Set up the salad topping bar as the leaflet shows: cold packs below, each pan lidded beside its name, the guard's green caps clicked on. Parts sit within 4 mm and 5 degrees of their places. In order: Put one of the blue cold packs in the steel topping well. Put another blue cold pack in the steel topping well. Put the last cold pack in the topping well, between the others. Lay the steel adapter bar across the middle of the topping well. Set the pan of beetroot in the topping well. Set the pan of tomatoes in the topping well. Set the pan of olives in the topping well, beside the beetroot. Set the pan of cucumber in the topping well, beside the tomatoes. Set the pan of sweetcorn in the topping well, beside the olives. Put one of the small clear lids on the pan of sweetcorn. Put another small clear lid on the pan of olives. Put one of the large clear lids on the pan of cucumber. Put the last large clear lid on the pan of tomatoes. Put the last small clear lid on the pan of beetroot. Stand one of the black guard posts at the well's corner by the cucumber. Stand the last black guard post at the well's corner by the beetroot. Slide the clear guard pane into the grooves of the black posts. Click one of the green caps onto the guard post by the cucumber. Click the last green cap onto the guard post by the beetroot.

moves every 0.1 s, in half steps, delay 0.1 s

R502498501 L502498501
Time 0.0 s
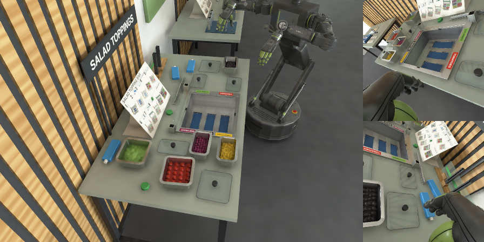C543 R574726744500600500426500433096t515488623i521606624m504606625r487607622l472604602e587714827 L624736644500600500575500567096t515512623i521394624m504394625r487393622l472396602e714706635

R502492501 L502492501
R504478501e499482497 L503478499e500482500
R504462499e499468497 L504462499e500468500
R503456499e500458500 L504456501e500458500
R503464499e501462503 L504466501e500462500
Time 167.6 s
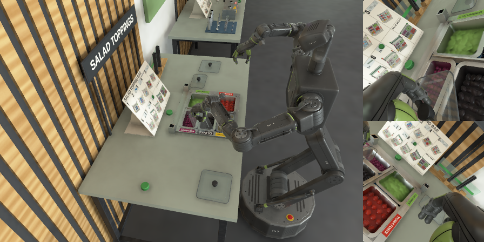C543 R583729625500600500400500507047t514516625i524577625m507577625r490540566l479539559e676697655 L515770547500600500563500422020t516473624i523438625m506437625r490458556l478458551e555722454

L544504538502536501500e495498521
L535500533502534501500
L531500527500530500500
L525496521501524498500
L519498513501516498500
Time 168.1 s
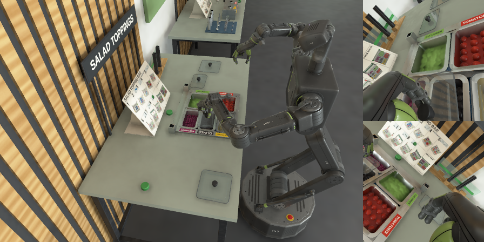C543 R583729625500600500400500507047t514516625i524577625m507577625r490540566l479539559e676697655 L525772557500600500536500407020t515473624i523438625m506437625r489457556l478458551e554722460

L511498506500510500500
hold
hold
L502508501504502495500
L501520504505504491500
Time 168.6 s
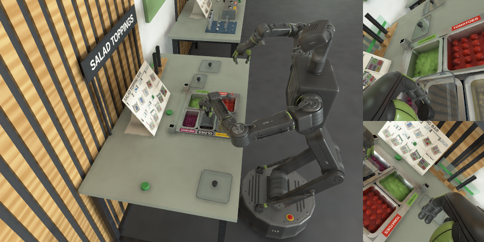C543 R583729625500600500400500507047t514516625i524577625m507577625r490540566l479539559e676697655 L527772559501600500530500404020t515473624i523438625m506437625r489457556l478458551e554722462

L501524504505506491500
L501520504505506491500
L502520501
L504524499
L503520497
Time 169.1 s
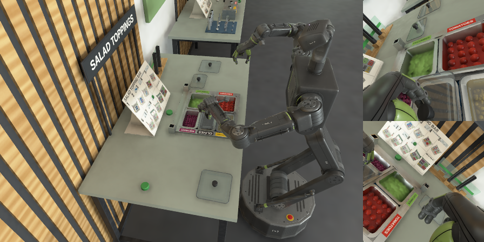C543 R583729625500600500400500507047t514516625i524577625m507577625r490540566l479539559e676697655 L527779560508600504526502403020t515473624i523438625m506437625r489457556l478458551e555727464

L501512498
L497506495499500502500
L497502495
L496502492498500506500i500506498m500511495
L498502493499500508500
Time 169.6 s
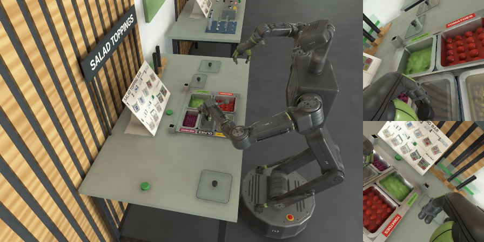C543 R583729625500600500400500507047t514516625i524577625m507577625r490540566l479539559e676697655 L526782560507600503526501403020t515473624i523438625m506437625r489457556l478458551e555728464

L501504496499500510500
L505506497498500512500
L508504501497500509500
L510502501
hold
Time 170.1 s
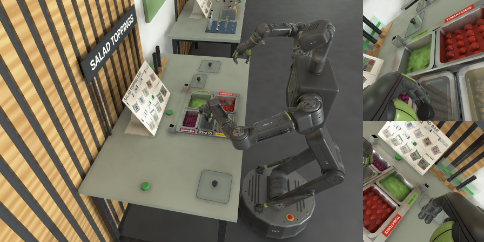C543 R583729625500600500400500507047t514516625i524577625m507577625r490540566l479539559e676697655 L526783560498600501526502403020t515473624i524439625m506437625r489457556l478458551e556728463

L506500500
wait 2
Lt500491498i499502500m500506498
L504496499t500499500i500499500m500501500
Lt500502500i500498500m500498500
L504496499t500504500i500496500m500496500
L503494499t500510499i500488500m500488499r500501502l500501501
